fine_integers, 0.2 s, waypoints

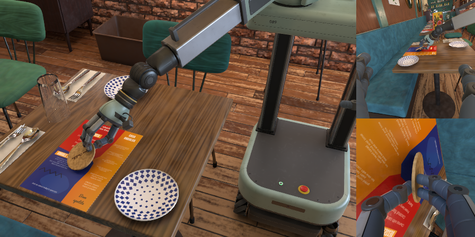R 731 -588 41, 66 -40 -63, 54 -33 78, 0, tips 0 -9 145, 12 8 146, -12 8 145. L 625 41 234, 22 -97 -7, -96 -20 -21, 126, tips 0 75 145, 12 -74 147, -12 -74 147. Camera 1268 -106 687, -72 -29 -63, -36 93 -2
73098,-58790,4095,20159,11302,5380,4,0,-913,14513,1152,798,14558,-1152,804,14542,62539,4145,23368,13407,-13175,14764,12610,0,7516,14543,1152,-7410,14652,-1151,-7410,14652

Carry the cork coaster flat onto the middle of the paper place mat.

71619,-58006,3384,20172,11323,5353,504,0,-1213,14413,1151,1198,14558,-1152,1204,14542,62554,4126,23364,13405,-13177,14764,12610,0,7516,14543,1152,-7410,14652,-1151,-7410,14652
